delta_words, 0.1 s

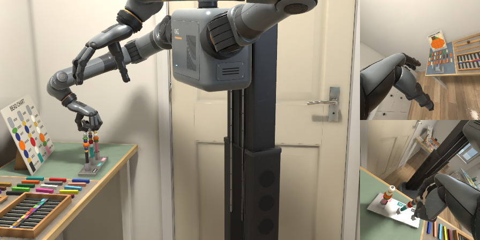R -367 486 1851, 7 100 0, 98 -7 -21, 5, tips 17 30 108, 25 59 110, 6 44 75, -13 40 66. L -192 169 1155, -6 100 -1, 92 6 38, 96, tips 17 13 122, 29 -106 123, 6 -107 125, -18 -107 121. Base. Camera 639, -1 23 97, 100 2 0

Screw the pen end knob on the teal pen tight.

R right 0 close 4t501504497i500497497m500500497r500500497 L right 0
